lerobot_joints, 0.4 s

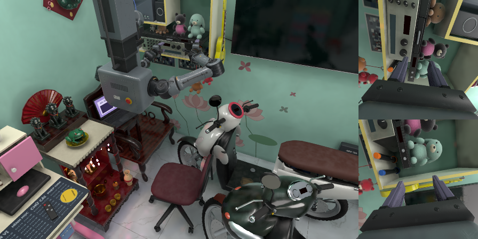R joints 126 55 -127 114 2 -37 -160, 670 -194 717, 96 28 0, 0 0 100, 70. L joints 55 32 -59 113 37 -64 -61, 665 128 660, 100 0 0, 0 0 100, 50. Torso joints 599. Base. Camera -1103 -967 1500, 69 38 -62, 46 -89 -3
{"right_j1.pos": 126.4, "right_j2.pos": 54.7, "right_j3.pos": -127.4, "right_j4.pos": 114.4, "right_j5.pos": 2.1, "right_j6.pos": -37.2, "right_j7.pos": -160.3, "right_grip.pos": 74, "left_j1.pos": 54.6, "left_j2.pos": 32.1, "left_j3.pos": -58.9, "left_j4.pos": 112.7, "left_j5.pos": 37.0, "left_j6.pos": -63.6, "left_j7.pos": -61.1, "left_grip.pos": 53, "t1.pos": 598.5, "forward.pos": 0.0, "left.pos": 0.0, "turn_left.pos": 0.0}

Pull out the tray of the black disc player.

{"right_j1.pos": 126.4, "right_j2.pos": 54.8, "right_j3.pos": -127.4, "right_j4.pos": 114.5, "right_j5.pos": 2.0, "right_j6.pos": -37.1, "right_j7.pos": -160.4, "right_grip.pos": 74, "left_j1.pos": 54.6, "left_j2.pos": 32.0, "left_j3.pos": -59.0, "left_j4.pos": 112.7, "left_j5.pos": 37.2, "left_j6.pos": -63.7, "left_j7.pos": -61.2, "left_grip.pos": 53, "t1.pos": 598.5, "forward.pos": 15.4, "left.pos": 52.9, "turn_left.pos": 0.0}
